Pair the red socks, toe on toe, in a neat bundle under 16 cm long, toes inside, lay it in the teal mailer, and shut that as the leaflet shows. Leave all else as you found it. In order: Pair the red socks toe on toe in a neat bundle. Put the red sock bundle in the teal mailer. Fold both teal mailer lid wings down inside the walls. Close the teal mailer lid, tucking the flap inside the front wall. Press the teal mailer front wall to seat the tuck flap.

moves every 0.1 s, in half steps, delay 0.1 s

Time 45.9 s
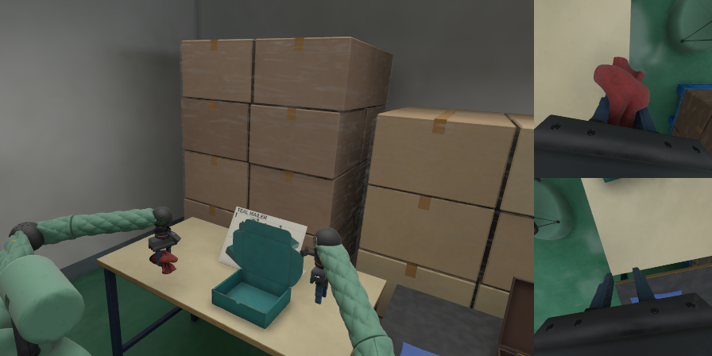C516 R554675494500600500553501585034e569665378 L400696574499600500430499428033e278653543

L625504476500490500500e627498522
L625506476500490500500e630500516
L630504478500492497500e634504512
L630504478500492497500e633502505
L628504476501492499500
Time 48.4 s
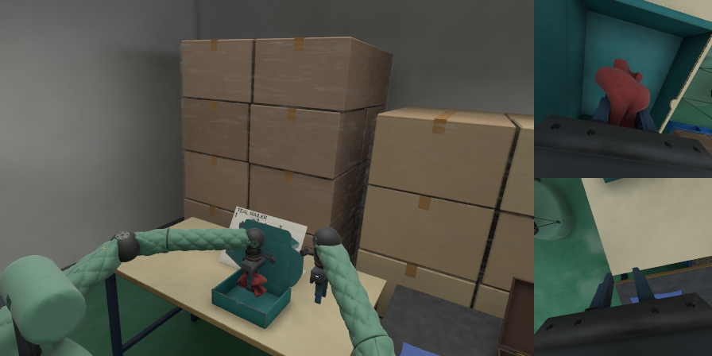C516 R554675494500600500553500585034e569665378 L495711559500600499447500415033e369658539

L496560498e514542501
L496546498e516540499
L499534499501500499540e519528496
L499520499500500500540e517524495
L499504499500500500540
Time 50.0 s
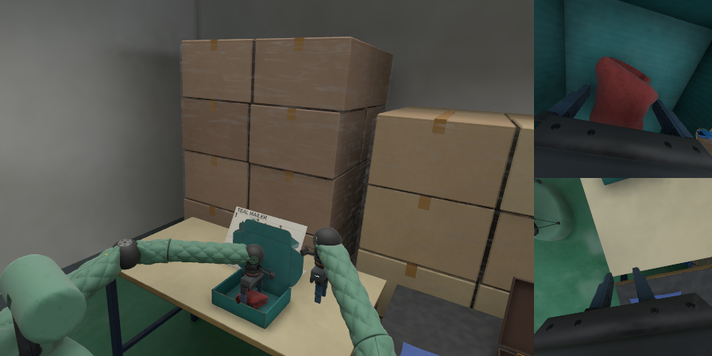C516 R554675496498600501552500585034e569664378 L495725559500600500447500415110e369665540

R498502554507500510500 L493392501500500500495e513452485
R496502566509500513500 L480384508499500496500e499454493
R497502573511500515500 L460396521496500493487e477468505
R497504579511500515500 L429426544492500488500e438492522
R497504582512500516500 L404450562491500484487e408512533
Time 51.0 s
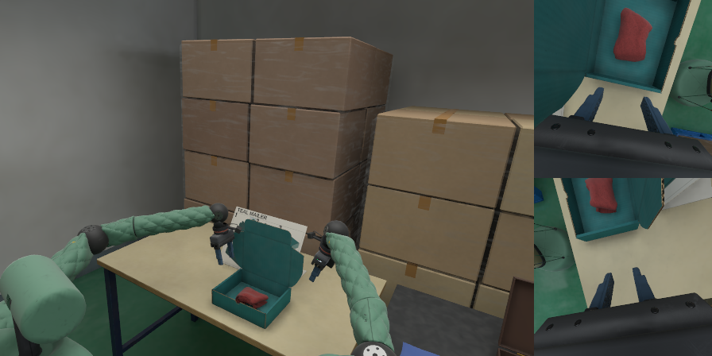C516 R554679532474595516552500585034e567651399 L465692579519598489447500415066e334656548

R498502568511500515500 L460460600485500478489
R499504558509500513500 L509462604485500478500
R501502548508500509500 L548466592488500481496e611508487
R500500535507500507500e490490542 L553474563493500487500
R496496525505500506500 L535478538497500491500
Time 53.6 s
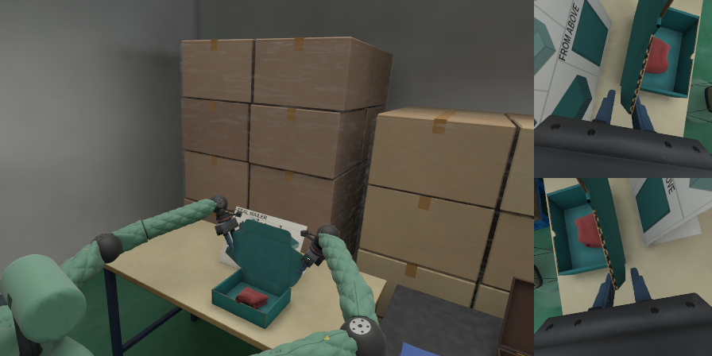C516 R544688558460588525553500585027e564649417 L472688603539589475447500415028e346664548

R499494499500500500472 L497496497499500499472
hold
hold
L497498497
R497496497500502500500 L496498496501498499500
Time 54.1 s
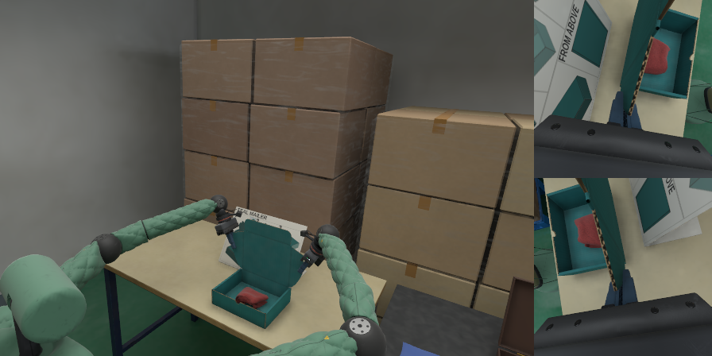C516 R544688558460588525553500585002e564649417 L472688602540588475447500415003e346665548

R493496493500514500500 L495498491500486500500
R490496490500526500500 L492498488500474500500e481500504
R488496487500536500500 L492498486500466500500
R485496487500540500500 L492498483500462500500
R485496487500540500500e502498482 L494498481500460500500
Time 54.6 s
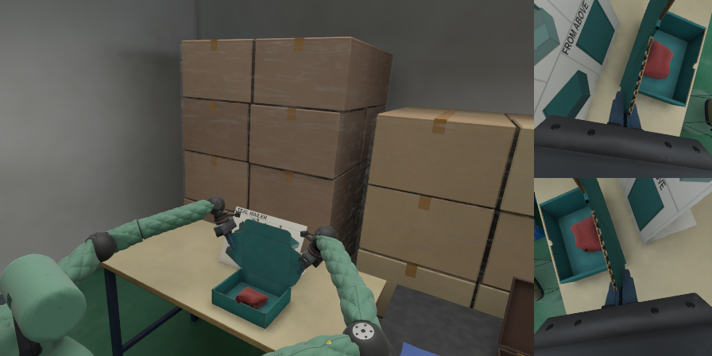C516 R543688556465588531566500576002e565649412 L471688601544588482461500408002e339664549

R485496490500540500500e501496486 L495498483500458500500
R483496491500540500500e500500492 L495498483499460501500
R483498491500542500500e503512497 L496498481499460501500
R482496492500542500500e503512500 L498498483499460501500
R482496492500540500500e500500503 L499498482499458501500
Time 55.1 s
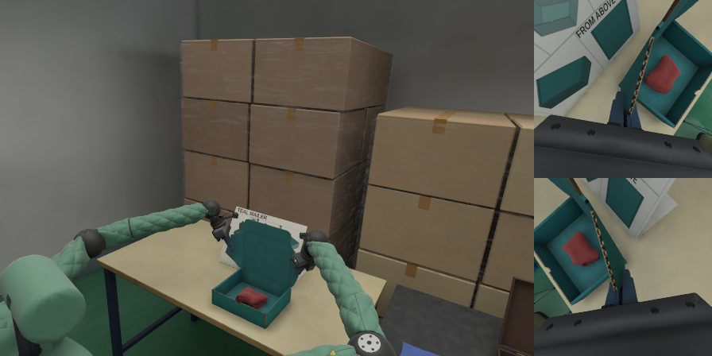C516 R540688554476588541586500551002e566650405 L471688597547588496492500400002e328661550

R480496494500538500500e497490508 L499498482500460500500
R480496494500540500500e497490508 L499498482500460500500
R479498495500540500500 L502498482500460500500
R479498495501540499500 L504498480500460500500e517470492
R480498496503540497500 L504498480501460499500e517472492
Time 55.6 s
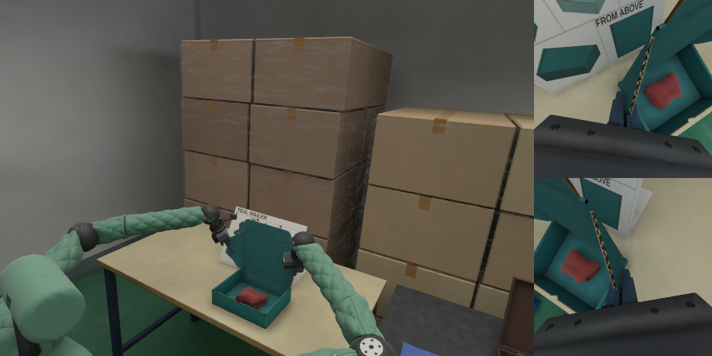C516 R536688552492588547599499517002e566650403 L471688593546588514529500404002e325653549

R480498496504540499500e499504523 L504500480503462497500e520476492
R477500496506540497500e499508525 L504500480504460496500
R477502496509538497500e496498525 L504502480504462496500
R477502496509538497500 L502502479507462493500
R476502495513538496500 L501504477509462492500
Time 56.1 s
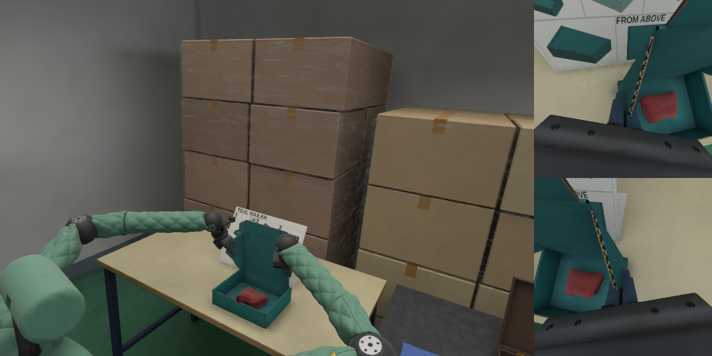C516 R531689551513586550597498478002e566649405 L473689588539585534563502422002e326644546

R476504492516534493500 L501506477510464488500
R476508489520532492500 L499510476515468484500
R478514485526526490500 L495514474521476481500
R479518481530518486500 L490518474525484480500
R481522479532510481500 L487524474529490478500
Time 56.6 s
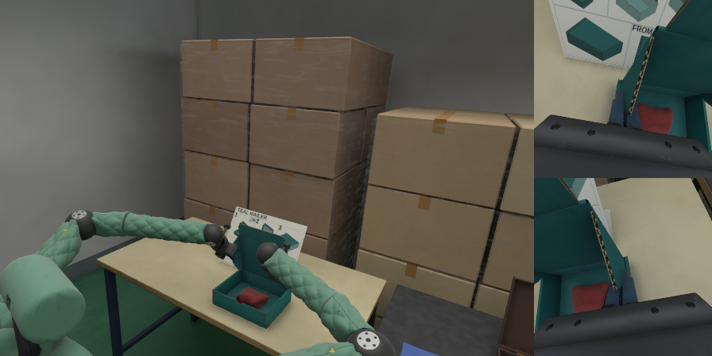C516 R526691550534575557586499450002e565649406 L473691582536575555583500445002e327639545

R482524478533504480500 L484526477532494479500e490528510
R487528480533502480500e510552488 L485528478535498479500e491534511
R488528481532502479500 L487530480533500480500e495544513
R488524484528500483500 L489526485528500483500e498546513
R489516488520500487500 L490518490520500487500e500542511
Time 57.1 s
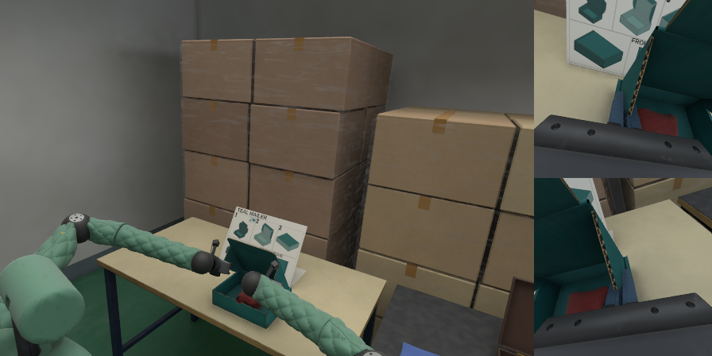C516 R522698544547548574584501446002e568660401 L470698577546548575586500448002e322644547

R493508493510500493500 L493510493512500492500e504528507
hold
hold
hold
hold
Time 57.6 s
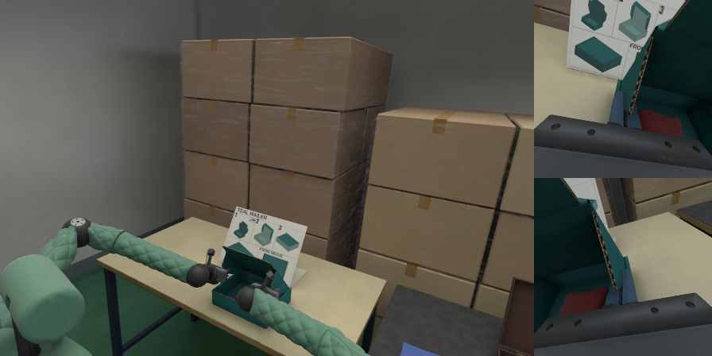C516 R521701543549537579584501446002e569663400 L469701575548537579585499448002e321648548

hold
R499496501
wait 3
L494498503500500500518
L491498503
hold
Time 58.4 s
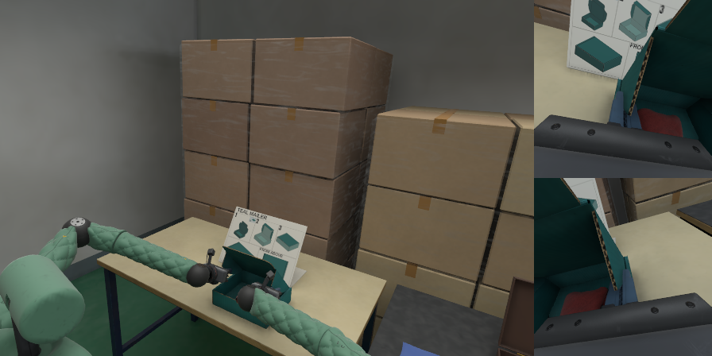C516 R521701543549537579584501446002e569663400 L469701575548538579585499448002e321648548

L492496500
L485480481496500501500
L475464461491500505500
L462446442486500508500e482452487
L460438433483502511500e478440482
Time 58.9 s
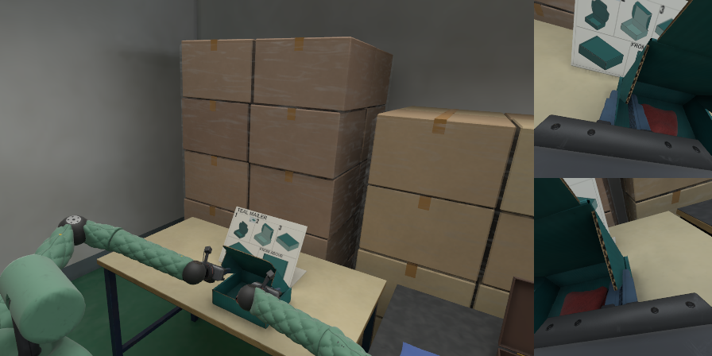C516 R521701543549538578584501446002e569663400 L465697571547542577586499448020e318646547

L464430429484510518503e474434478
L474430431486520526507e481432474
L491428437492536538500
L508424441495550548506
L516428447497558549500
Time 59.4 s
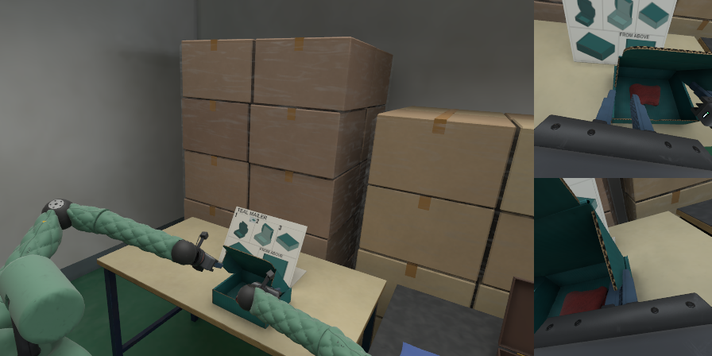C516 R521701543549538578584501446002e569663400 L459681555548559566577509436027e310627541

L520426448497560549506
L531428460497560549500
L549430471497560549507
L567434484498560548500
L579434494500560550507e631496488
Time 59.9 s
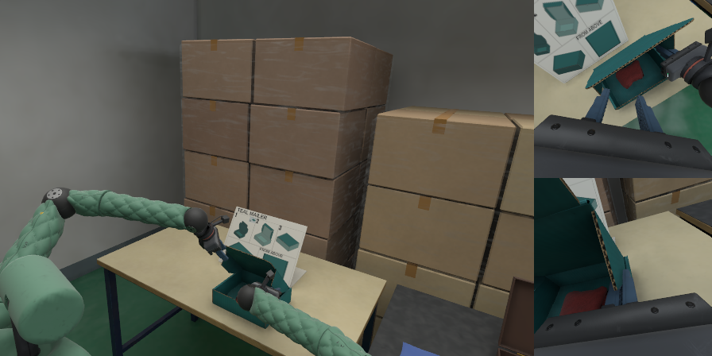C516 R521701543550538578584501446002e569663401 L467664544544581539525531408046e317613534

L585438500500558550500e649498479
L586444502498558548500e661504470
L577482510498550542500
L566520518500540533500
L547550522502528523500
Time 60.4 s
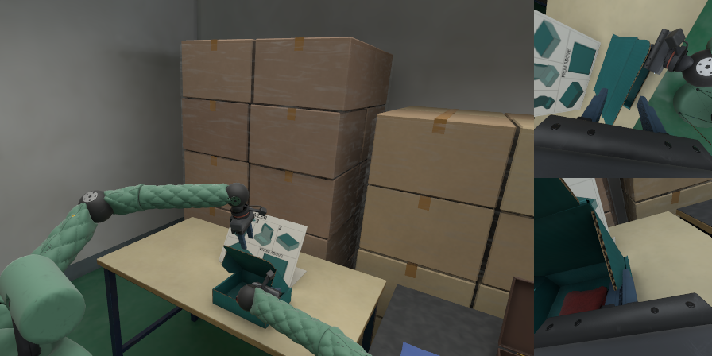C516 R521701543549538578584501446002e569663401 L491652545518597519461525411053e352612528

L529558517502518514503
L511558503501510507500e538536503
L497554494e515528508
L493558490e507530513
L495566491e505534517
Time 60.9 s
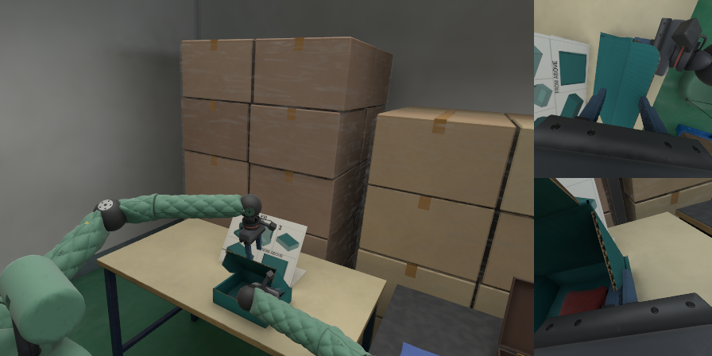C516 R521701544550538578584500445002e568663401 L495665546510598516448519417058e364619528

L500564497e508536514
L505562506503498497495e514536512
L508552514
R493494496501498501500 L512542522503498497487
L513540523
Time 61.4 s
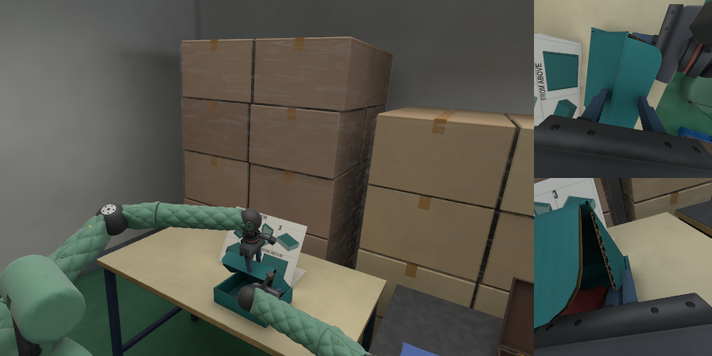C516 R522702544551538578584500445002e569663401 L496678547510598517448519417053e363625531

L513538523501498499485
L512528522
L507522516
L502516511
hold
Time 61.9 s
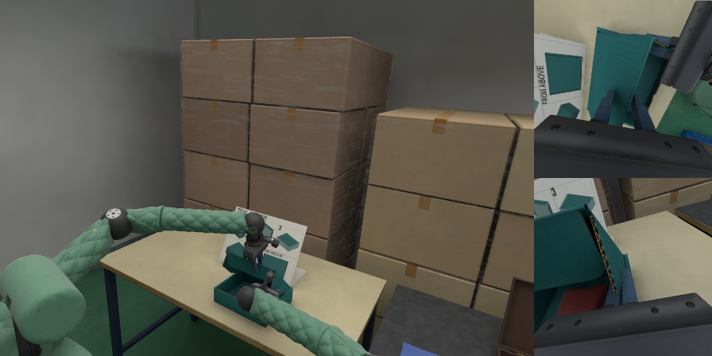C516 R522702544551539577584500445002e568663402 L500683552511598518448521417032e367629531

hold
hold
hold
R494488497504498502514
R496488496
R499488496
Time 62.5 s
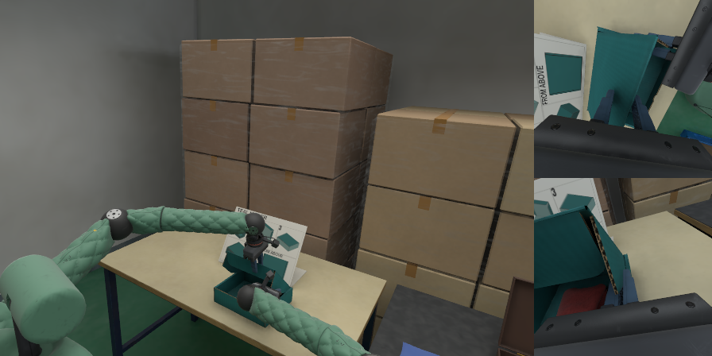C516 R521701543551538577584500445014e568662402 L500684553511598518448521417032e367630531

R502496496
R499500496
R487504480
R479508462
R486510450
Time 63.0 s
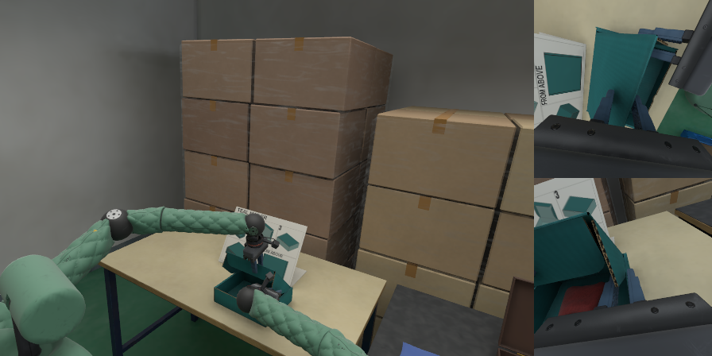C516 R520702540550538578584501446016e569664400 L500685553511598518448521417032e367630531

R505508444500500500507 L499502499
R540502441496500501500 L496504496503500497500
R570494443491500505525 L495510491506500495500
R569486457485500511500 L491516487512500492500e490500504
R556480469478500515518 L488520484516500488500e483494505
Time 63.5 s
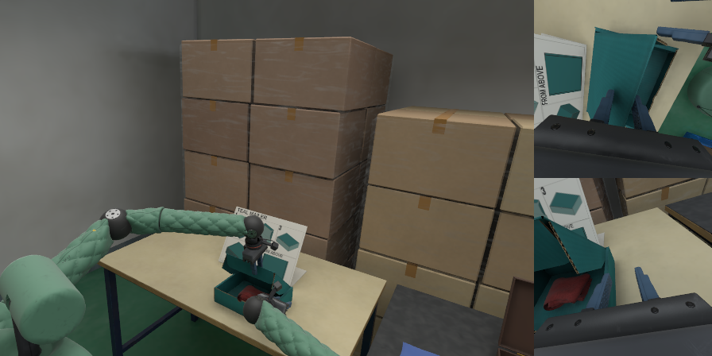C516 R529703527549542576584501446041e570674382 L500686552513597521449525418032e366630532

R545476478474500516500 L484526482520500487500
R539478480472500517518 L484528482522500485500
R540478479472500517500 L485530481523500484500
R540476479474500516516 L488532481525498485500
R539476477475500515500 L488534481526498484500
